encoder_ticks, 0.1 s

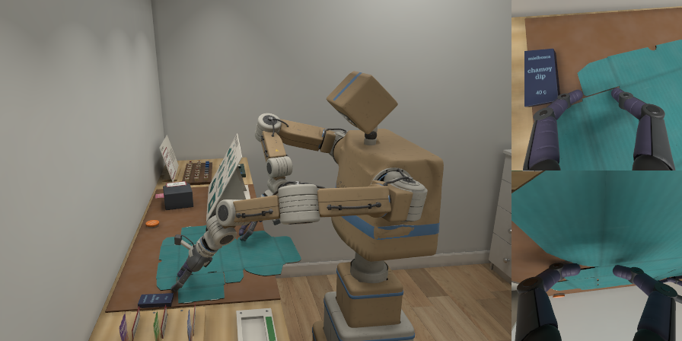R joints 109 12 -120 123 -63 -38 110, 441 -122 13, 62 12 -78, -2 99 14, 44, tips 0 -31 131, 0 30 131. L joints 101 18 -119 70 -35 -5 -133, 637 148 25, 58 -25 -77, -22 -96 14, 44, tips 0 31 146, 0 -29 146. Torso joints 463. Base. Camera 478 1221 693, -7 -95 -30, -100 8 -3
3291,2186,680,3446,1330,1612,3294,44,0,-31,131,0,30,131,3196,2252,698,2849,1651,1990,534,44,0,31,146,0,-29,146,463,0,0,2048

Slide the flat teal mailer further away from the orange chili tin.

3288,2190,679,3445,1336,1609,3288,46,0,-33,132,0,30,131,3199,2261,699,2875,1648,1976,542,44,0,31,146,0,-30,146,463,0,0,2048
